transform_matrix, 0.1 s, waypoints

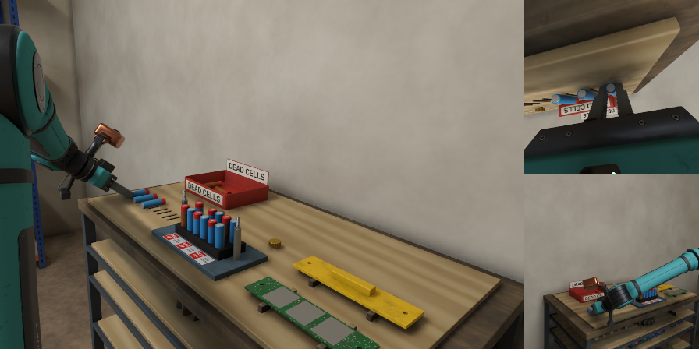R 769 246 29, 61 -49 -63, 62 78 0, 17. Base. Camera -169 -297 377, 95 16 -26, 18 -98 5
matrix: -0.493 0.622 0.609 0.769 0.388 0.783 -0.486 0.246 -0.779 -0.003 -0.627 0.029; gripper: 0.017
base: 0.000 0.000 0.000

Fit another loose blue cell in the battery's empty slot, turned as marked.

matrix: -0.595 0.536 0.598 0.763 0.374 0.844 -0.384 0.224 -0.711 -0.005 -0.703 0.089; gripper: 0.007
